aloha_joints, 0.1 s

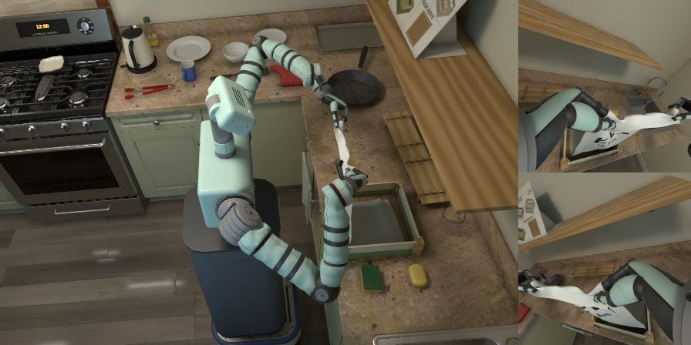R joints 49 41 0 129 116 -113 138, 375 -96 1383, -14 89 -44, 96 0 -29, 0, tips 13 34 105, 18 42 105, 4 40 106. L joints 87 92 -63 131 120 -41 104, 375 109 1384, -14 -89 -44, -96 0 29, 0, tips 14 -35 105, 19 -43 106, 5 -40 105. Torso joints 421. Base. Camera 116 -968 2421, -2 65 -76, 100 -5 -7
[1.513, 1.607, -1.097, 2.287, 2.086, -0.715, 1.822, 0.00, 0.014, -0.035, 0.105, 0.019, -0.043, 0.106, 0.005, -0.040, 0.105, 0.863, 0.715, 0.002, 2.258, 2.033, -1.965, 2.415, 0.00, 0.013, 0.034, 0.105, 0.018, 0.042, 0.105, 0.004, 0.040, 0.106, 0.421, 0.000, 0.000, 0.000]

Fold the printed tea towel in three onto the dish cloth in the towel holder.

[1.511, 1.606, -1.098, 2.286, 2.084, -0.714, 1.822, 0.00, 0.016, -0.062, 0.093, 0.015, -0.025, 0.097, 0.004, -0.032, 0.101, 0.861, 0.712, 0.001, 2.256, 2.030, -1.965, 2.412, 0.00, 0.016, 0.061, 0.092, 0.016, 0.023, 0.096, 0.004, 0.030, 0.100, 0.421, 0.000, 0.000, 0.000]
